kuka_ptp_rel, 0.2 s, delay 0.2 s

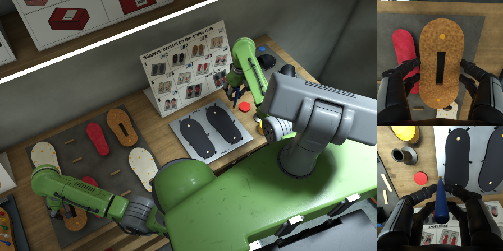R joints -1 8 68 35 57 -143 -41, 579 -184 149, 2 2 -100, -15 99 1, 9, tips 18 -11 146, 18 14 146, -18 6 145, -18 -4 145. L joints 52 -6 62 48 133 130 2, 360 553 53, 1 1 -100, -19 98 1, 74, tips 18 46 147, 18 -44 147, -18 -49 147, -18 48 146. Torso joints 750. Base. Camera -146 271 1192, 51 -18 -84, -33 -94 0

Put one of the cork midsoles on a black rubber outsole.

R: PTP_REL {A1 5.37, A2 -4.97, A3 5.10, A4 1.04, A5 2.47, A6 -2.86, A7 -1.76}
R: GRIP(0.0)
L: PTP_REL {A1 -5.67, A2 -6.02, A3 3.05, A4 4.63, A5 -2.55, A6 3.58, A7 3.64}
L: GRIP(58.6)
